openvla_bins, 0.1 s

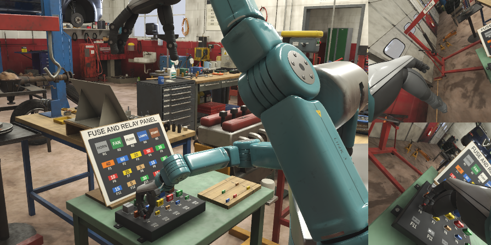R -126 302 1128, -7 95 29, -76 -24 60, 0, tips 15 38 124, 24 54 125, 6 53 125. L -77 -142 675, -11 96 26, 97 16 -16, 96, tips 15 12 123, 21 -106 124, 4 -106 125. Base. Camera 639, 2 -97 -25

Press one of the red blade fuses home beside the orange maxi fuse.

128 131 129 128 127 128 0 128 128 128 128 128 128 128 128 128 128 128 128 128 128 128 255 128 128 128 128 128 128 128 128 128 128 128 128
